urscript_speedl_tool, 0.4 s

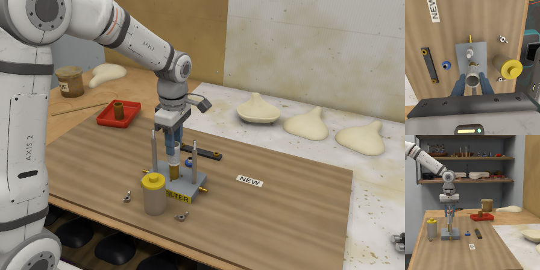R -59 516 754, 0 100 0, -40 0 -92, 32. Base. Camera 657, 2 54 84, 100 -3 0

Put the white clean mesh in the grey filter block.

speedl(in_tool([0.000, -0.001, 0.076, 0.00, 0.00, 0.00]), a=5)
rq_move(201)
set_base([0.000, 0.000, 0.000])
